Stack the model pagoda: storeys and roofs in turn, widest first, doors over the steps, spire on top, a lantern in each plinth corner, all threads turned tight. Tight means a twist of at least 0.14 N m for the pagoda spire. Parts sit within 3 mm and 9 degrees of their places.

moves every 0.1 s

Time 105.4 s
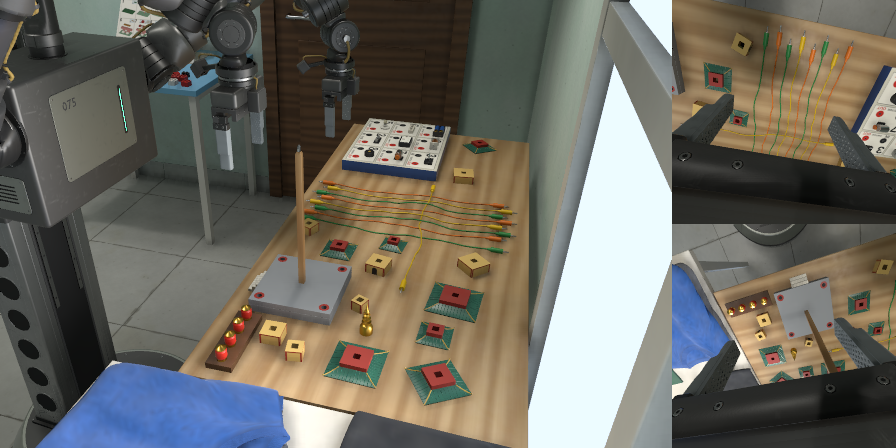C531 R459609495500600500533500594110e399517467 L502632588500600500533500594110e462550633

hold
R499499496501503501500 L500500500500514500500
R497499490501507503500 L500500500500536500500
R495498482502511506500 L500499499500552500500e497494498
R494497477503515507500 L500499499500557500500
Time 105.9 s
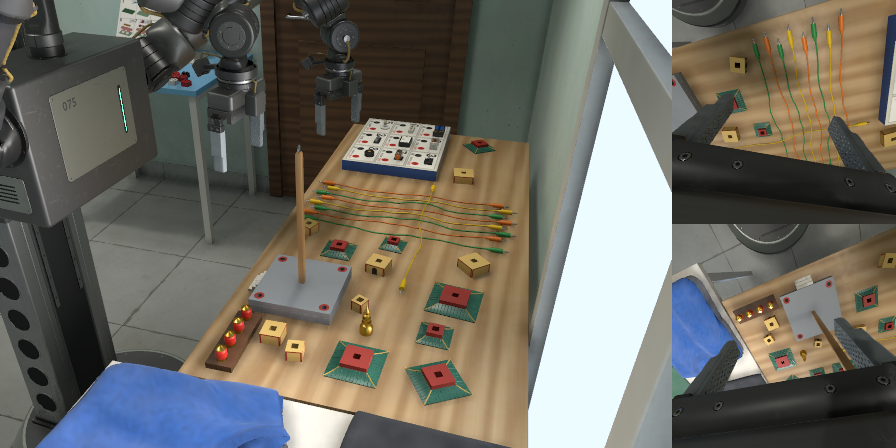C531 R457608490495600502543500590110e399517463 L502632588500600500575500566110e462549633

R493497475504517508500 L500500500500557500500
R493497475505517508500 L500500500500557500500e497493497
R493497476505517508500e502508464 L500500500500557500500
R493496476506517507500e501510462 L499499499500557500500e500500500
R493496476506517507500 L499500499500558500500
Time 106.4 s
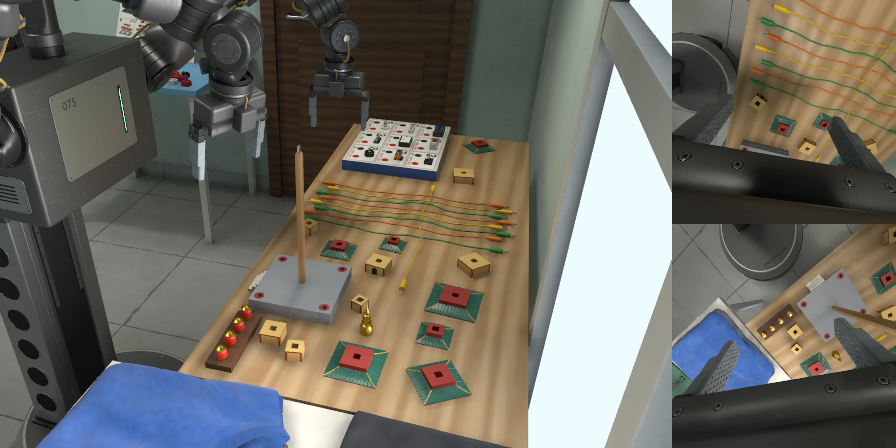C531 R454607478484598515568500573110e400520447 L502632587500600500596500472110e461547631

R494496476506517506500 L500500500500558500500
R495496477506517506500 L500500500500557500500
R494496477507517506500e494514460 L500500501500557500500e500501502
R495496476508517505500e492516458 L500499500500558500500
R495496476508517504500e490517459 L500500500500558500500
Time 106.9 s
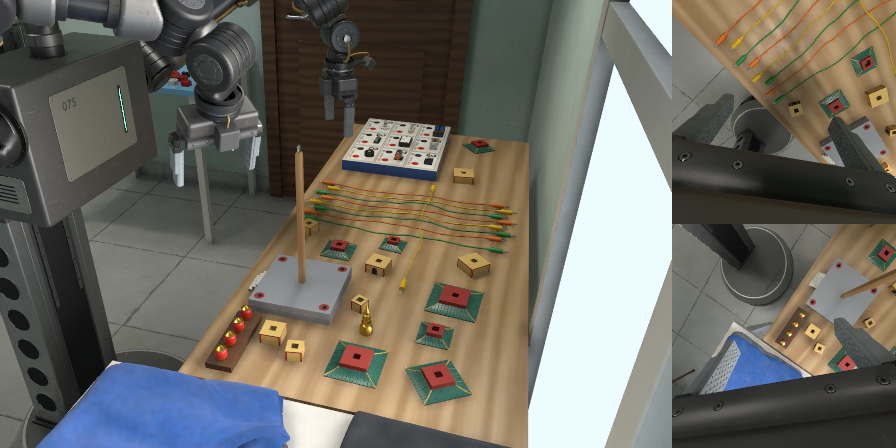C531 R451605466482593532587500549110e396526428 L502632588500600500527500404110e461547631

R495496476508517504500e488519460 L500500499500558500500e500501501
R495496476508517504500e486520461 L499500500499557500500
R496496476508518503500 L501497497499546498500
R497495477508517503500 L502493493498528495500
R496495476509517502500 L503490487496517492500e496501508
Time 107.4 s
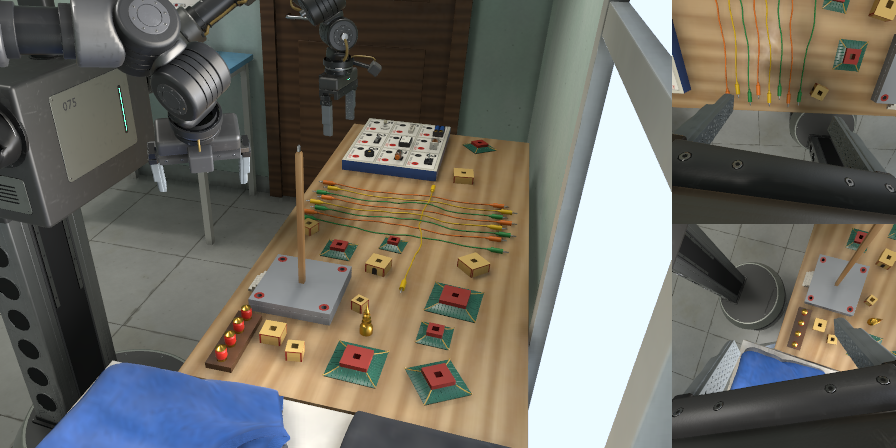C531 R449603454489586550598500521110e388536409 L503630586504600498454500411110e460546632

R496495476509517502500 L503487483495514490500e497506513
R496496477509517501500 L504485482494514490500e497507513
R498496477509517500500 L505485481493515490500e495504512
R498495476509517500500 L505485481492516491500
R498495475509517499500 L504484480492516491500e496508514
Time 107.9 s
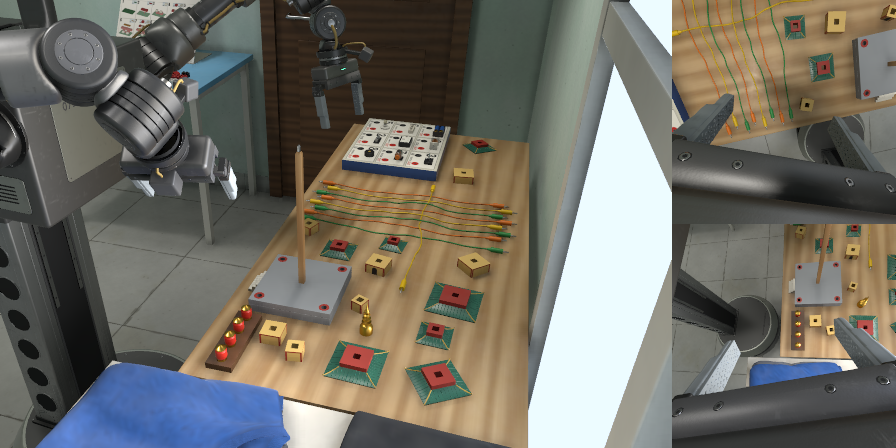C531 R448600442506577564600500490110e375546393 L505623576518597483432500427110e458548638

R497495475509517499500 L504484479491515491500e498512515
R498495475509517498500 L504485480490515491500
R499495475509517498500 L503485480490516492500
R499495475509517497500 L503485480490516493500
R498495475508517497500 L503484479489515494500
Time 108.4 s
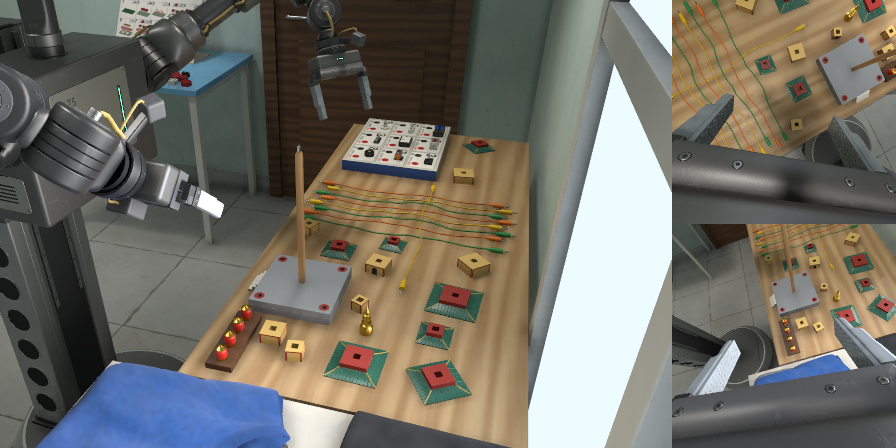C531 R447598429530565570592500461110e359559383 L507615566524589461414500448110e457553644

R498495475508517496500 L502483479489515494500
R499495479506514496500 L501484480489516495500
R499496484505511497500 L501484480488516495500
R500498491503506498500 L502484480488516496500
L502484481488515496500
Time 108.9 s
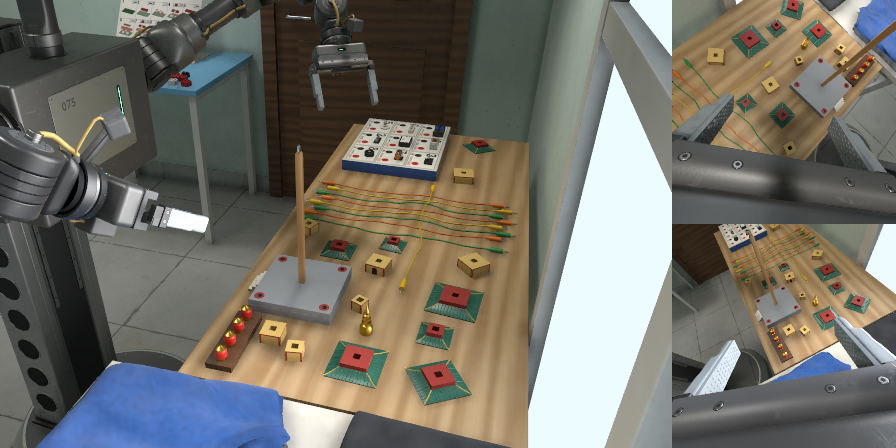C531 R446596421546557568583500444110e348569378 L507607555517577439404500473110e457558648

R501500499 L501483480487516497500
L500483480487516498500
L500484481488515499500
L500484481488514499500
L500486484489512499500
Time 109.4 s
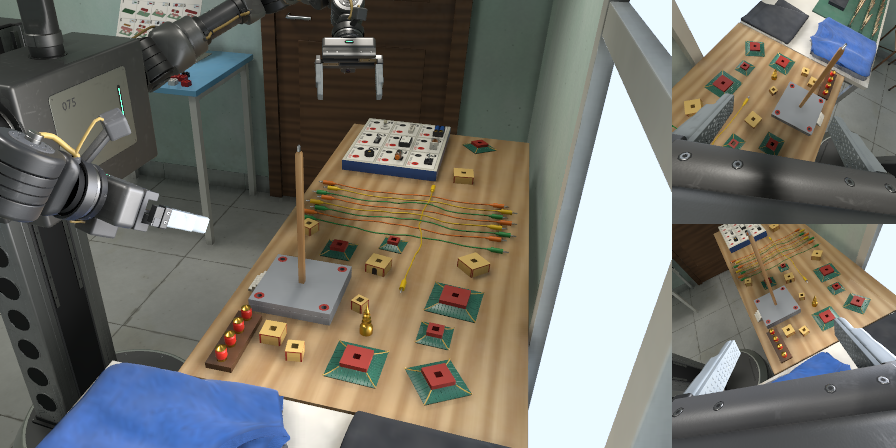C531 R446596420546557568583500444110e348569378 L507598545500562422400500500110e460563647

L499489488492510500500
L499493493495506500500
L499497497498503500500
hold
hold
hold
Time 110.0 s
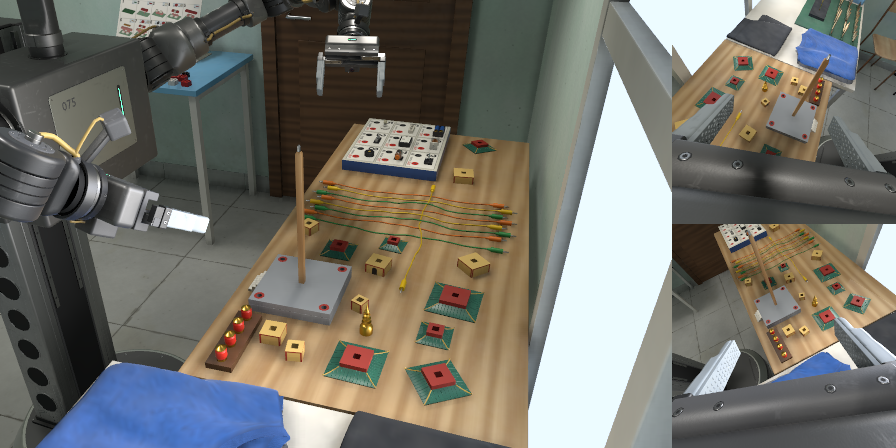C531 R446596420546557568583500444110e348569378 L507596543494558419400500507110e462564645

B500500501
B499500505
B499500514
B498500525
L500500502 B496500535
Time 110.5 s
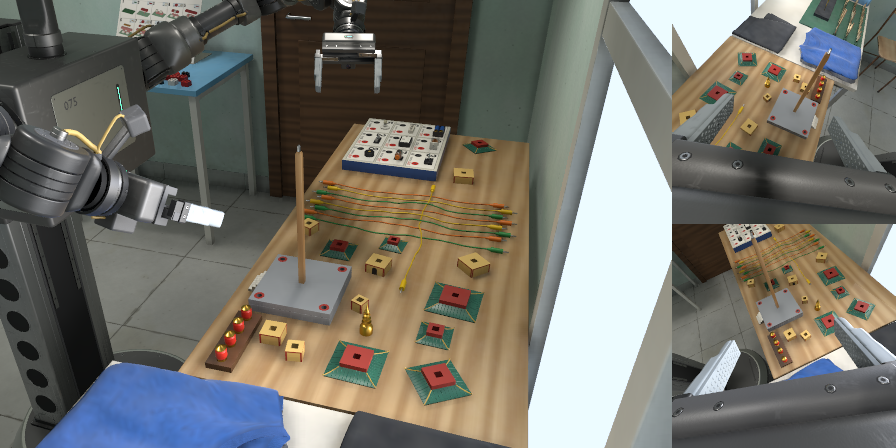C531 R450596424543557570585500447110e353569378 L506596548497558418400500504110e458564649

R501500502 L501500503 B495500543
R500499502 B495500551
B494500559
L500500501 B493500565
R500500501 B493500571
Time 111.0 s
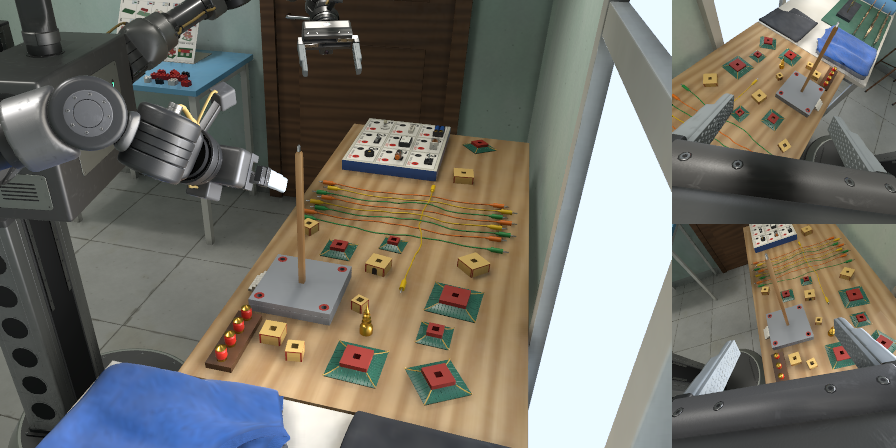C531 R469596449527557577594500467110e381569382 L497596583515558420402500482110e431564668

B492499577
L499500501 B491499580
B491499582
R499499500 B492499584
B492499584
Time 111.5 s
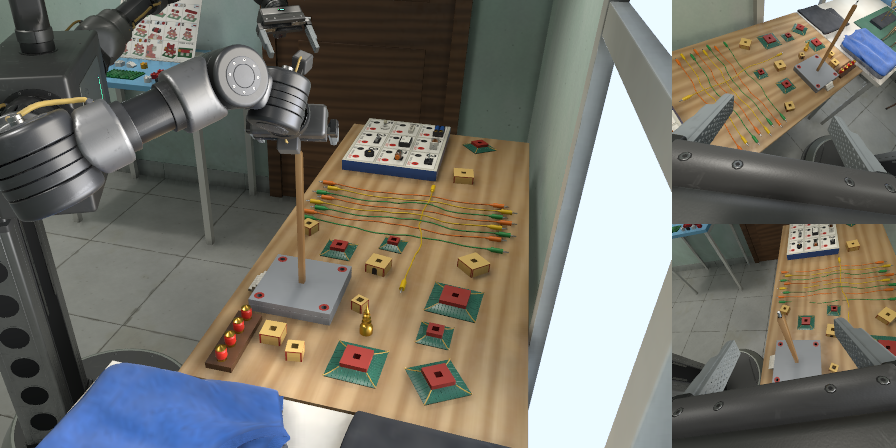C531 R485596488503557582600500497110e420569398 L472596625538558428411500453110e385564686

R500500501 B491499582
B491499579
B492499577
B493499572
R501500499 B493499566
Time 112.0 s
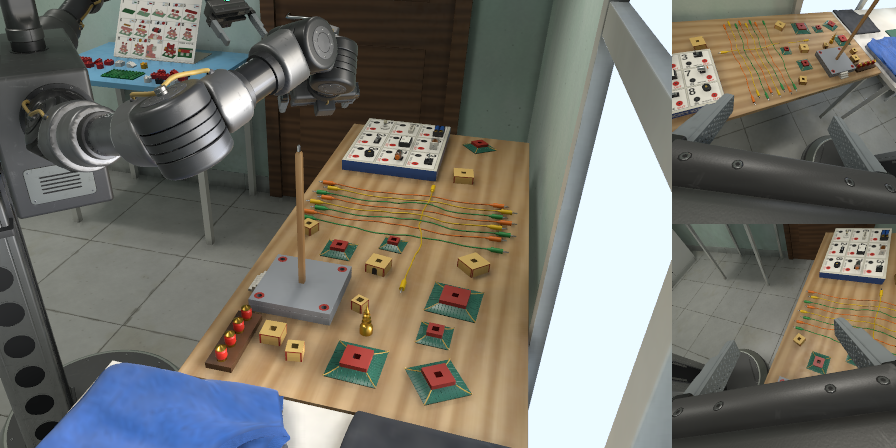C531 R489596525482557580598500522110e453569424 L442596653555558440426500432110e337564690

B493500561
B495500552
B496500545
R500500499 L501500499 B496500537
L502500499 B497500527
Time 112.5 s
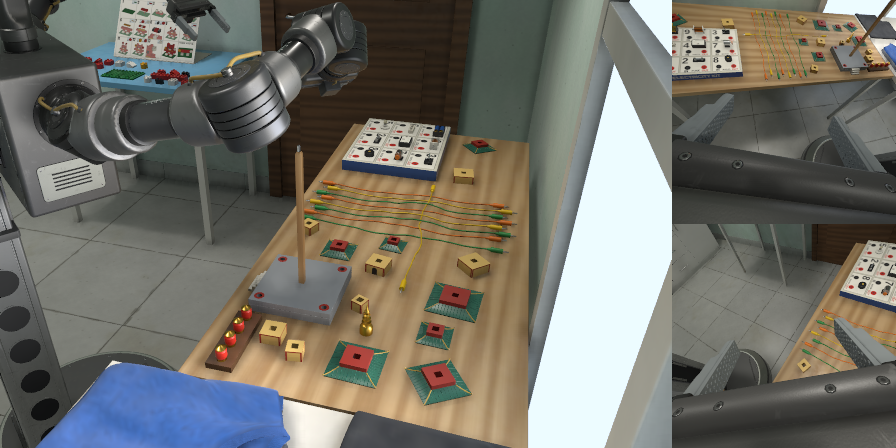C531 R486596553467557575591500541110e469569445 L414596669566558452441500419110e306564685

R500500498 B498500517
R501500497 L502500499 B500500507
L502500499 B505500502
B514500502
B524500503
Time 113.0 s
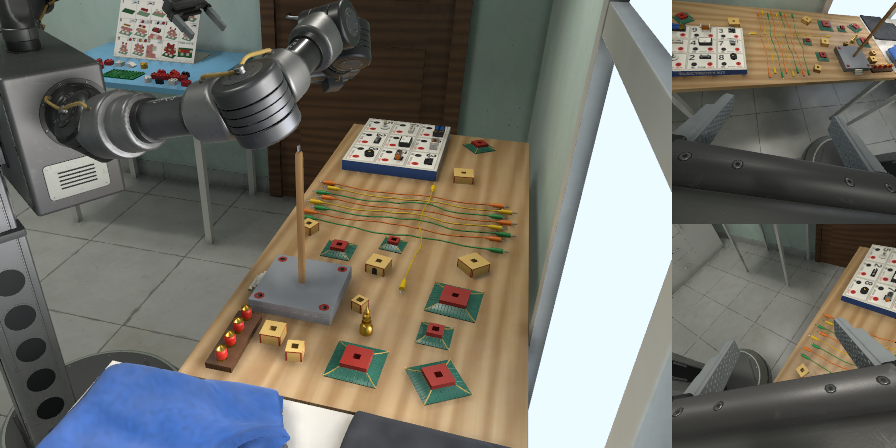C531 R487596556465557574590500543110e473569450 L413596671567558454443501418110e303564685

B534500505
L502503503499500500500 B543500507
R501501502 B552500508
L501500501 B560500509
B564500509
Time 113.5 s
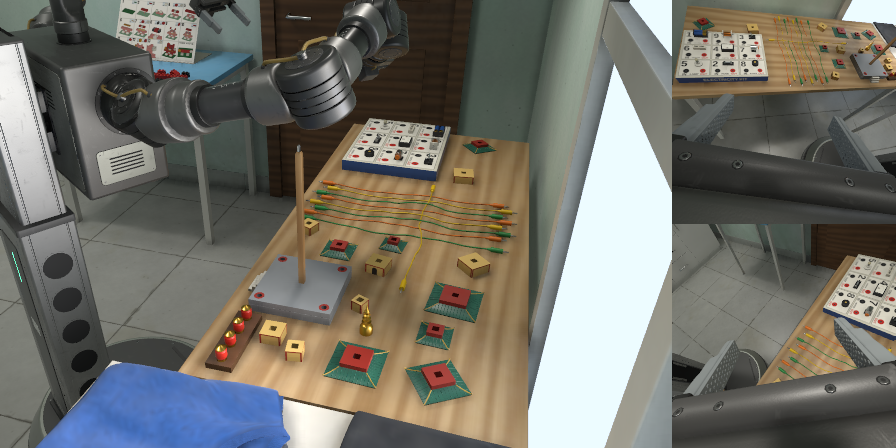C531 R505596575464557574589500545110e493569469 L428596688568557455445500417110e317565700

B568501510
B570501510
B570501509
B568500507
B564500508
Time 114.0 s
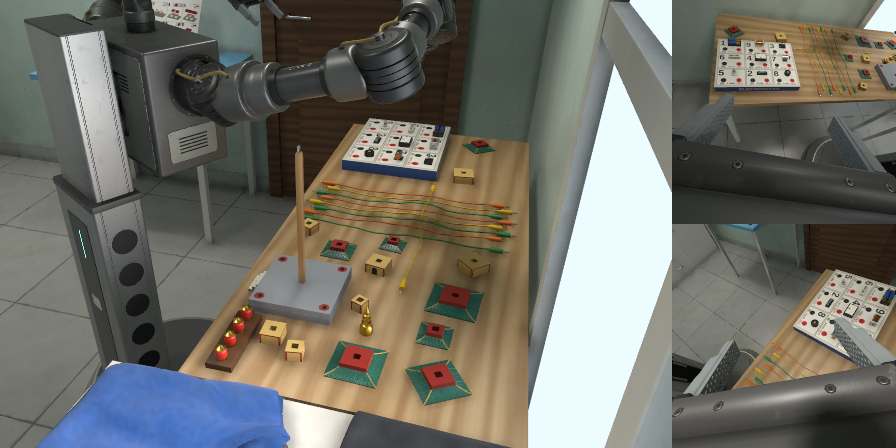C531 R534596607461557572588500548110e522569498 L453596718570557457447500415110e339564723

B559501509
B553501509
B545500505
B537500503
B526500503
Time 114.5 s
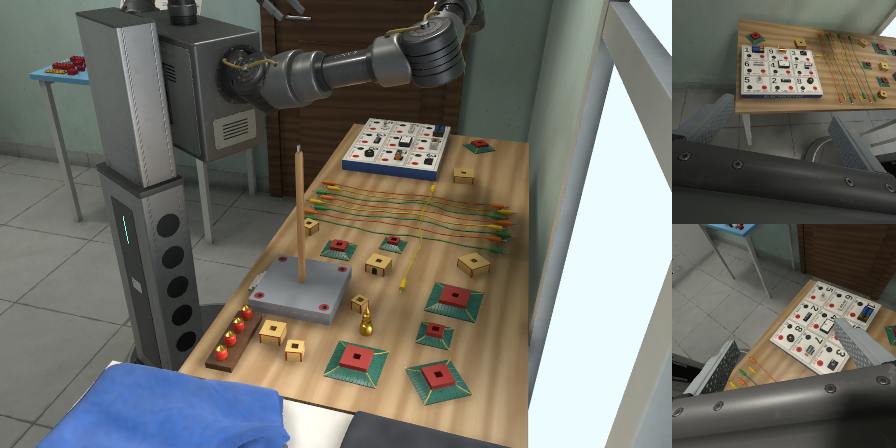C531 R551596629459557571587500550110e543569520 L467596737571557459450500414110e355564740

B515500503
B506500499
B501500494
B499500485
B499500474
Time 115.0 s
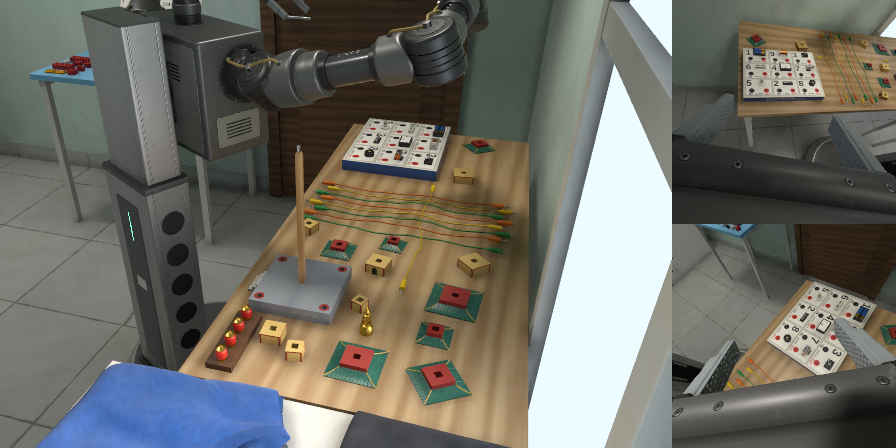C531 R552596627461557572588500548110e545569521 L471596737570557457448500415110e359564744

R502501499500501500500 B499500465
R501500498 L502500499 B499500456
B499500449
R499499498 L500500499 B499500441
L501500499 B499500436
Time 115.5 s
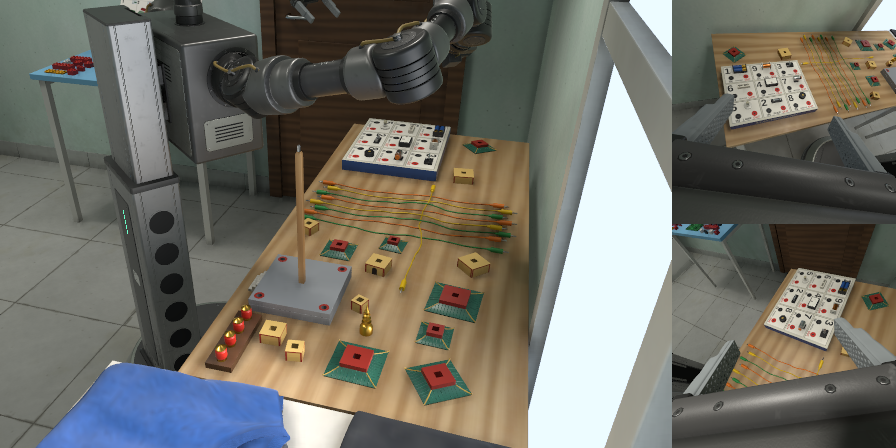C531 R555596599475557578595500531110e530570498 L496596723561557445433500426110e384564749

B499500429
B499500424
B499500421
B499500419
B499500416
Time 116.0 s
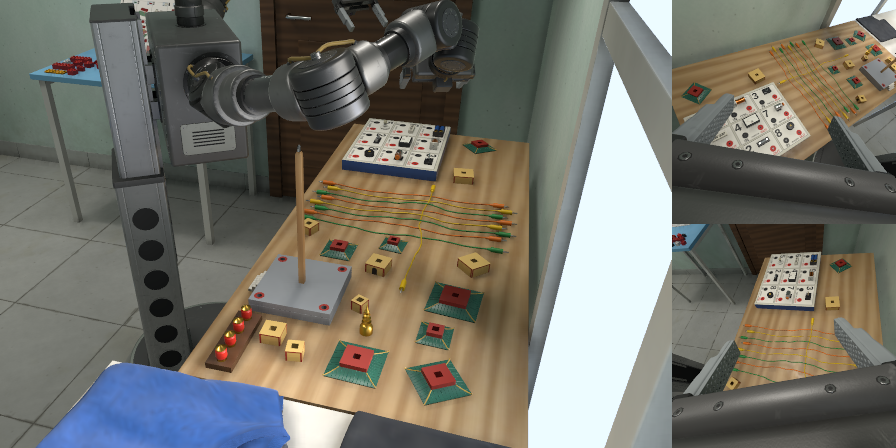C531 R549596556498557582600500502110e498570467 L528596691543557430415500448110e427564749

R500500499 B499500417
B499500416
B498500418
B498500422
R499499501 B499500426
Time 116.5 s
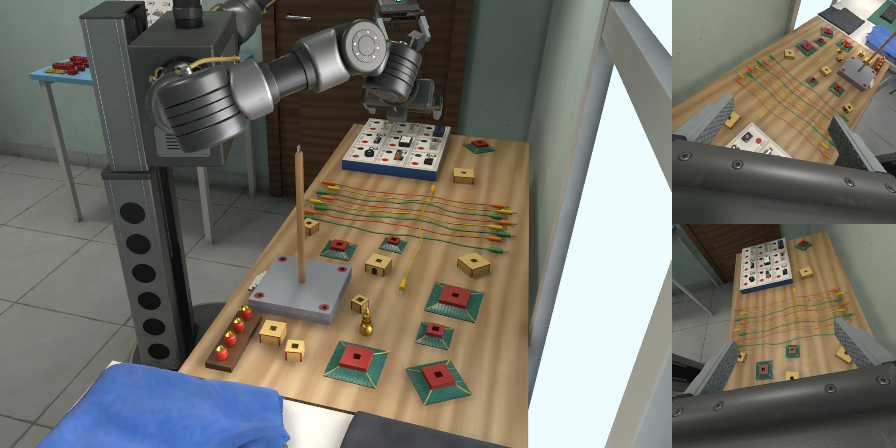C531 R530596515522557579596500473110e454570446 L550596651520557421403500475110e471564736

B499500431
B499500438
B499500443
B499500451
R500500501 B499500460
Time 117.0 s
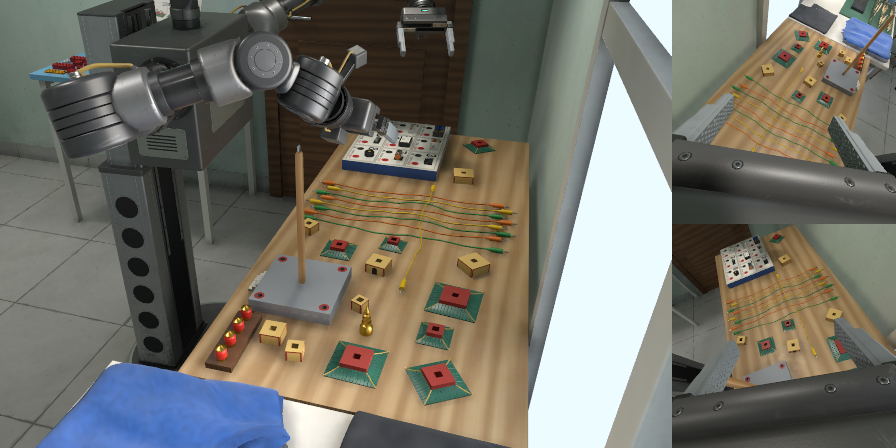C531 R510596491539557572588500453110e419570438 L558596619503557418400500496110e500564717

L500500502 B500500468
B500500477
R501500501 L500500502 B500500488
R501500501
hold
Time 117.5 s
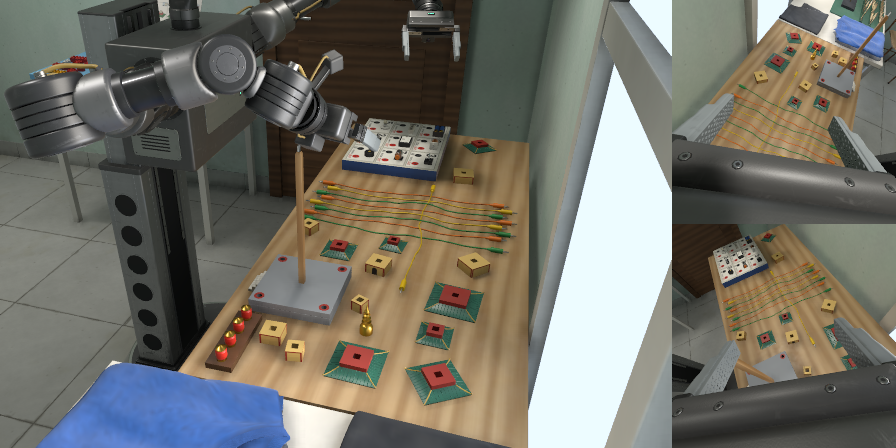C531 R504596485543557570585500448110e408570438 L559596611498557418400500502110e508564710

L500500501
hold
R500500500
hold
hold
L506508503502495500462
